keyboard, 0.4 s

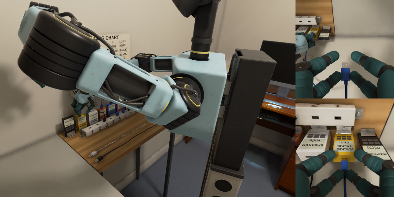R -313 457 808, -31 92 22, -63 -2 -78, 27, tips 19 -22 131, 19 22 131, -19 8 131, -19 -8 131. L -347 222 602, -30 92 27, -66 0 -75, 17, tips 19 17 131, 19 -16 131, -19 -12 130, -19 16 131. Base. Camera 579, 2 42 91, 100 -5 0

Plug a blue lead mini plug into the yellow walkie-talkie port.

R> d1 f10 middle 0 7 3 ring 0 -6 3 L> x1
